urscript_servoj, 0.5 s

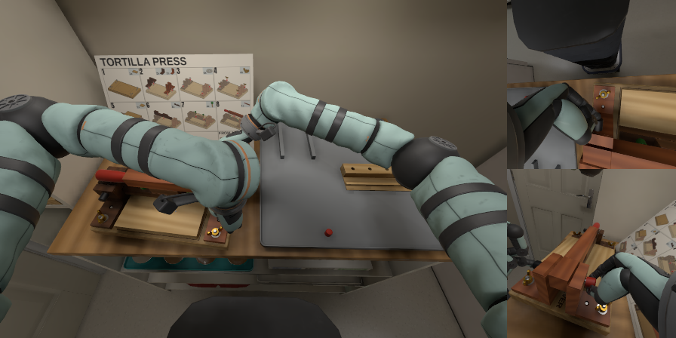R joints 78 29 -61 80 133 -76 11, 439 74 106, -52 12 -85, 22 97 0, 0, tips 6 38 100, 14 46 104, 6 38 53. L joints 89 39 -72 132 122 -120 16, 336 82 115, 55 47 -69, 47 51 72, 0, tips 17 -37 68, 15 -40 104, 5 -37 62. Torso joints 237. Base. Camera 146 1 504, 61 1 -79, 1 -100 0
servoj([1.3595, 0.5067, -1.0707, 1.3984, 2.3244, -1.3279, 0.1897]) # right
rq_move(255) # right
set_thumb([0.006, 0.038, 0.100]) # right
set_index([0.014, 0.046, 0.104]) # right
set_middle([0.006, 0.038, 0.053]) # right
servoj([1.5558, 0.6857, -1.2562, 2.3118, 2.1229, -2.0974, 0.2751]) # left
rq_move(255) # left
set_thumb([0.017, -0.037, 0.068]) # left
set_index([0.015, -0.040, 0.104]) # left
set_middle([0.005, -0.037, 0.062]) # left
set_torso([0.237])
set_base([0.000, 0.000, 0.0000])

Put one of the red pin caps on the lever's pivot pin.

servoj([1.3825, 0.4764, -1.0650, 1.3332, 2.3865, -1.4009, 0.1486]) # right
set_thumb([0.017, 0.064, 0.083]) # right
set_index([0.021, 0.014, 0.081]) # right
servoj([1.5605, 0.6868, -1.2677, 2.3347, 2.1062, -2.0964, 0.2980]) # left
set_index([0.014, -0.036, 0.102]) # left
set_base([0.000, 0.000, -0.0002])
